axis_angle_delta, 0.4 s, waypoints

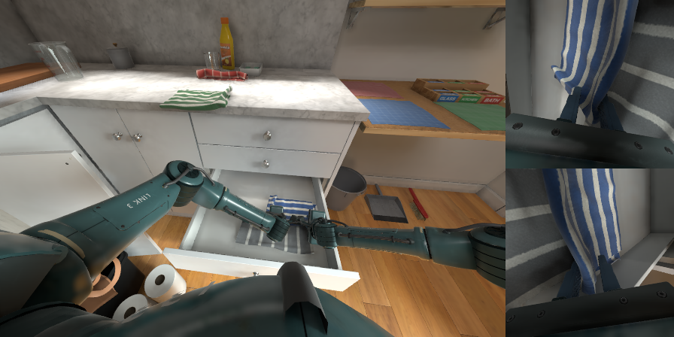R 517 -133 519, 64 5 -76, 76 5 64, 28. L 509 11 518, 65 6 -76, -76 -5 -65, 28. Base. Head 12 42. Camera 111 17 1142, 73 15 -67, 21 -98 0

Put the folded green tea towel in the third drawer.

right position: 0.1 -0.1 0.3; rotation: -0.10 0.99 0.06 0.1
left position: 0.0 0.0 0.3; rotation: 0.00 0.96 0.29 0.1; gripper: 2.8
head: 0.2 0.0
